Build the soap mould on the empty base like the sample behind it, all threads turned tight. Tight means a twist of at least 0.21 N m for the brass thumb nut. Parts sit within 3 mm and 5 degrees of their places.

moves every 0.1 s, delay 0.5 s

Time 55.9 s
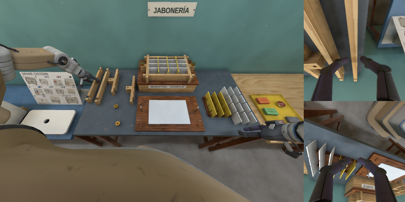C557 R606622284489594532406500466016t500484646i500516647e639546215 L391644382500592539400500502027t500522646i500479647e386548309 E515557

Lt500494500i500505500
Lt500494500i500505500
Lt500494500i500505500
Lt500498500i500505500
Lt500494497i500508496
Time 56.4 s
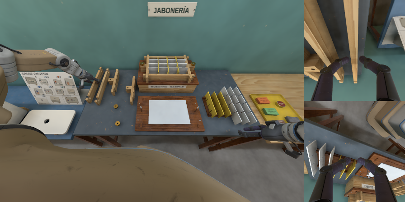C557 R606622284489594532406500466016t500484646i500516647e639546215 L391645382500592539400500502019t500518646i500482647e386549309 E515557

Lt500485493i500521490
L500498499t500479489i500529484
L500493499i500528485
L500487498t500480490i500529485
L500481499t500480490i500530484
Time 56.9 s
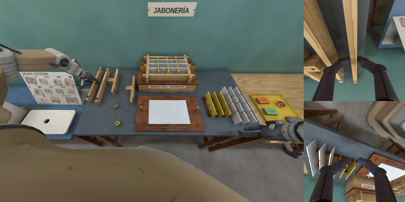C557 R606622284489594532406500466016t500484646i500516647e639546215 L391645382500592539400500502011t500514647i500486647e386548309 E515557

L500479499
L501480499
L500484499
L500491498
hold
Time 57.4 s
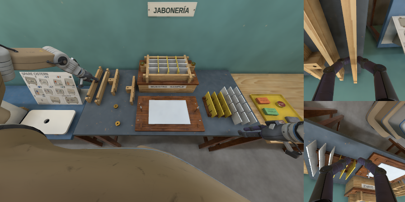C557 R606622284489594532406500466016t500484646i500516647e639546215 L391641382500592539400499502009t500512646i500486646e385546308 E515557

hold
L500498499
L501497498500501499500
L506494495500502500500
L512489491500504500500
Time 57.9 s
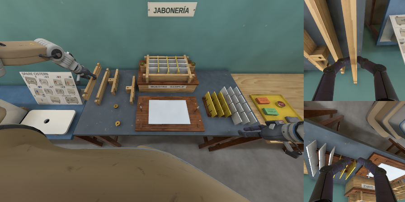C557 R606622284489594532406500466016t500484646i500516647e639546215 L391635382500592539400500502009t500512646i500486646e383543307 E515557

L520482485500507500500
L526477480501509501500
L532472476501511501500
L536470474500512500500e493486491
L538469473500513500500e495485493
L538469473500513501500
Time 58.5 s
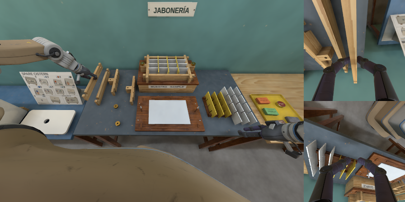C557 R606622284489594532406500466016t500484646i500516647e639546215 L396631379503592539400500508009t500512646i500486646e380541304 E515557

L539469473500513501500
L539470473500514501500
L541473476500514500500
L544476478500515500500
L547480481500517501500
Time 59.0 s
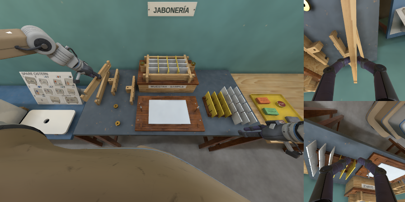C557 R606622284489594532406500466016t500484646i500516647e639546215 L415616366510591540404497529009t500512646i500486646e375534299 E515557

L550483485500517501500e526482521
L553486488500518501500
L553490490500518501500
L553493492500518501500
L554495494501519501500
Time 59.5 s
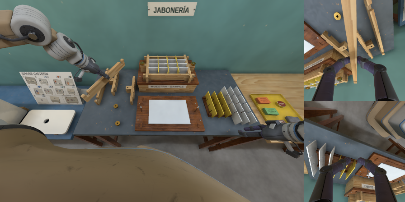C557 R606622284489594532406500466016t500484646i500516647e639546215 L438603354518591537416495554009t500512646i500486646e379528302 E515557

L553497496501519500500
L553497497501519500500e542496517
L553498498501518500500e544494514
L552499498501518501500
L550500498501517501500
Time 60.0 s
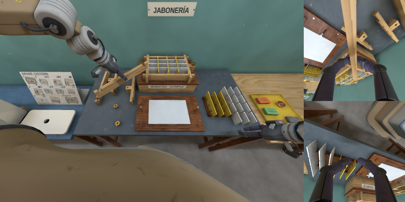C557 R606622284489594532406500466016t500484646i500516647e639546215 L466599349527592530438492578009t500512646i500486646e397521314 E515557

L549502498501517500500
L545506498501516500500
L543509498502516500500
L538514498502514500500
L534520498501512500500
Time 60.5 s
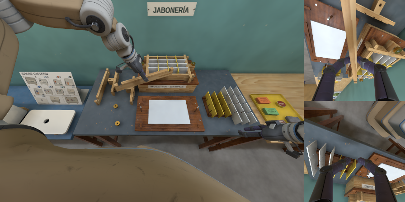C557 R606622284489594532406500466016t500484646i500516647e638546215 L496599348534592520468491594009t500512646i500486646e421519321 E515557

L525524499501508500500
L517529500501506500500
L507531500
L501532499501501499500
L497532499e505519500
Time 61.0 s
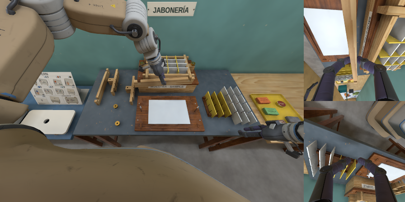C557 R606622284489594532406500466016t500484646i500516647e638546215 L518606347537592511496489599009t500512646i500486646e442525322 E515557

L497531499
L498529499
L498526499
L498517499
L498509499
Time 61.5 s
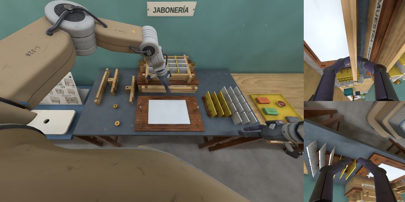C557 R606622284489594532406500466016t500484646i500516647e638546215 L524623347538592510502489599009t500512646i500486646e449536322 E515557

hold
hold
hold
hold
hold
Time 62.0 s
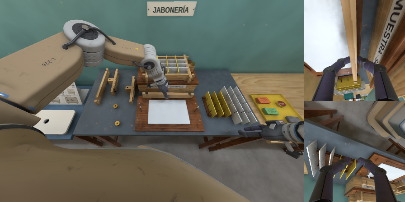C557 R606622284489594532406500466016t500484646i500516647e638546215 L524635347538592510502488599009t500512646i500486646e451544321 E515557

L497499500
hold
hold
hold
hold
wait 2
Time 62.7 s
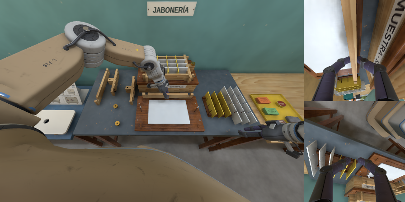C557 R606622284489594532406500466016t500484646i500516647e638546215 L523636347538592510501488599009t500512646i500486646e451544322 E515557

L498501498
L498503497
L499504498
L499504498
L501502498
L502500499i500531483
L501500499500500499500
L498500499500500498500
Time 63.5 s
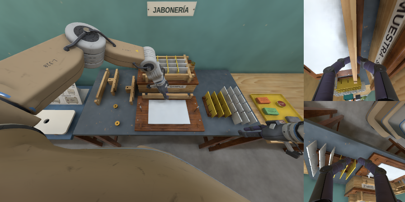C557 R606622284489594532406500466016t500484646i500516647e638546215 L523637347538592510501488599009t500512646i500486646e451545321 E515557

L498500497
L498500496499500500500
L498499498496500500500
L498500501493500500500
L498501503492500500500
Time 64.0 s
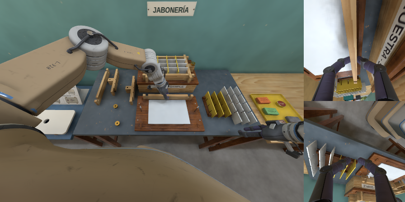C557 R606622284489594532406500466016t500484646i500516647e638546215 L524639346538592510501488599009t500512646i500486646e451547321 E515557

L498500503492500500500
L498499502495500500500
R499498499 L498500501498500500500
hold
hold
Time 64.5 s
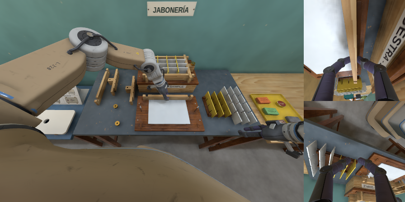C557 R606622284489594532406500466016t500484646i500516647e638546215 L524640346539592504501496600009t500512646i500486646e453548321 E515557

Lt500485493i500524488
Lt500495498i500509497
Lt500501500i500499500
Lt500503500i500497500
L499499499t500505500i500495500
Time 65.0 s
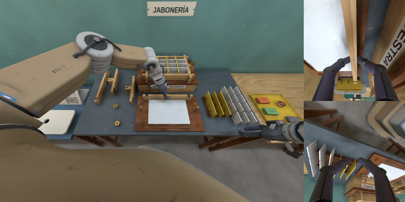C557 R606622284489594532406500466016t500484646i500516647e638546215 L524640347539592497501502600009t500512646i500486646e455549320 E515557

Lt500509500i500493500
Lt500507500
Li500498500
hold
hold
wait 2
